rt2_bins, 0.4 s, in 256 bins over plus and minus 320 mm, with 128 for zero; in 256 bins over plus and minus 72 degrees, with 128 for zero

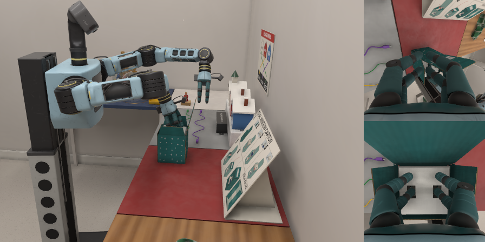R 452 41 950, 38 -8 -92, -19 -98 1, 42, tips 18 -29 131, 19 29 131, -19 28 131, -19 -28 131. L 581 137 1055, -10 -49 -86, -16 -85 50, 5, tips 19 11 131, 19 -11 131, -19 -10 131, -19 10 131. Base. Camera 359 -1272 1466, 8 94 -34, 100 -8 2

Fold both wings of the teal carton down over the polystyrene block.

0 121 129 144 125 109 128 158 128 128 128 128 128 128 128 128 128 128 128 128 126 104 124 128 128 128 243 128 128 128 128 128 128 128 128 128 128 128 128 128 128 128
